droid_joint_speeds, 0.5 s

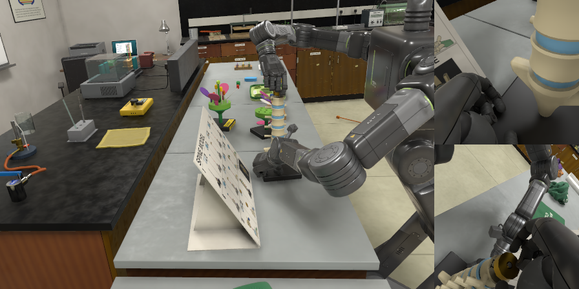R joints 95 49 -84 108 124 -74 -50, 361 -115 293, 0 0 -100, -31 95 0, 25, tips 16 19 107, 16 75 108, 7 43 74, -10 40 66, -21 39 59. L joints 58 28 -93 99 43 -32 66, 387 -70 18, -26 -44 -86, -87 50 0, 15, tips 17 -25 107, 17 -68 108, 6 -43 74, -10 -40 66, -21 -39 59. Torso joints 387. Base. Camera 443 1063 638, 11 -91 -40, -99 -9 -7

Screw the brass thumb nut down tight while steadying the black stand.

[-0.04, -0.09, 0.04, -0.11, 0.08, -0.18, -0.27, 0.74, 0.000, 0.000, 0.000, 0.000, 0.000, 0.000, 0.000, 0.000, 0.000, 0.000, 0.000, 0.000, 0.000, 0.000, 0.000, 0.00, 0.00, 0.00, 0.00, 0.00, 0.00, 0.00, 0.83, 0.000, -0.001, -0.002, 0.000, -0.002, 0.000, 0.000, 0.000, 0.000, 0.000, 0.000, 0.000, 0.000, 0.000, 0.000, 0.000, 0.000, 0.000, 0.000]
